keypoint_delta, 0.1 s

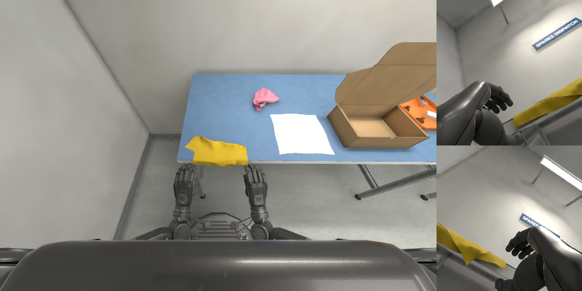R 120 582 247, -15 27 95, 0 -96 27, 49, tips 15 15 125, 21 79 125, 4 79 125, -12 80 122, -27 82 110. L -103 581 250, 14 27 95, 0 96 -27, 49, tips 15 -15 124, 21 -79 126, 4 -79 125, -13 -80 122, -27 -82 109. Base. Head 0 54. Camera 1373, 0 83 55, 100 0 0

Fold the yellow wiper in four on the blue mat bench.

R499499505500505498500496500t500500500i500500500m500500500r500500500l500500500 L500500505i500500500m500500500r500500500l500500500 B500500500 E500499
